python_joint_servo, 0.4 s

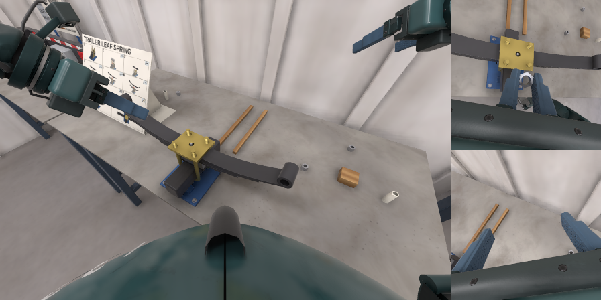R joints 96 72 -67 107 -102 72 28, 541 -349 351, 75 12 -65, 14 -99 -2, 98. L joints 57 59 -25 131 -84 88 29, 385 168 286, 34 -56 -76, -63 -74 26, 18. Torso joints 407. Base. Head 0 48. Camera 108 0 483, 67 0 -74, 0 -100 0
right.servo_j([1.668, 1.265, -1.172, 1.864, -1.773, 1.255, 0.488])
right.gripper.move(0.098)
left.servo_j([0.996, 1.024, -0.430, 2.280, -1.462, 1.529, 0.514])
left.gripper.move(0.018)
torso.move(0.407)
base.move(0.000, 0.000, 0.000)
head.move(-0.001, 0.839)

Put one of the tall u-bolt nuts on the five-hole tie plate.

right.servo_j([1.668, 1.266, -1.172, 1.865, -1.772, 1.254, 0.488])
left.servo_j([1.056, 0.872, -0.759, 2.336, -1.877, 1.661, 0.708])
left.gripper.move(0.000)
head.move(-0.002, 0.836)
